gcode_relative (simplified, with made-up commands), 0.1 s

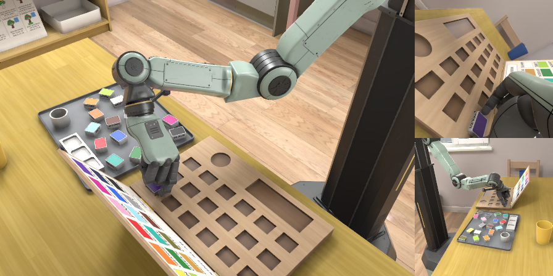R 680 -13 909, 27 6 -96, -18 98 1, 27, tips 19 24 148, 20 87 150, 8 53 78, -14 51 70. Base. Camera 865 564 1607, -36 -64 -68, -87 49 0

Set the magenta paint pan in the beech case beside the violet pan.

G91 G1 X0.0 Y0.0 Z1.5 A0.0 B0.0 C0.0 S28.7
